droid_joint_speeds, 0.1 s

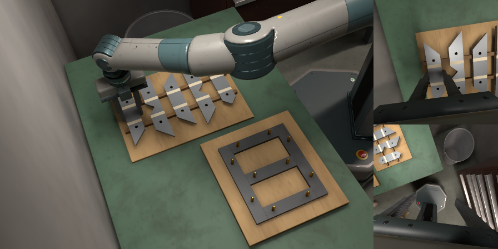R joints 109 19 -73 128 -62 97 -67, 361 -34 293, 0 0 -100, 0 -100 0, 128. L joints 95 38 -114 55 -74 75 -48, 757 434 39, 0 0 -100, -88 -47 0, 43. Torso joints 644. Base. Camera 448 1058 998, 12 -52 -84, -99 -12 -7

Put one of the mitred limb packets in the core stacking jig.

[0.01, 0.00, 0.00, 0.00, 0.01, 0.00, 0.00, 0.00, 0.39, 0.17, -0.30, 0.35, 0.18, 0.05, 0.48, 0.74, -0.002, 0.000, 0.000, 0.00]
